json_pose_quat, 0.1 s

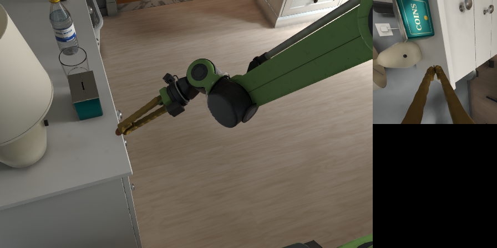R 604 477 916, 0 84 -54, 0 -54 -84, 1. Camera 58 525 1722, 52 -21 -83, -31 -95 5
{"arm": {"position": [0.604, 0.477, 0.916], "rotation": [0.482, -0.876, -0.002, 0.001], "gripper": 0.001}}

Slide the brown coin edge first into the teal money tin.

{"arm": {"position": [0.618, 0.486, 0.949], "rotation": [0.417, -0.909, 0.001, -0.012], "gripper": 0.000}}
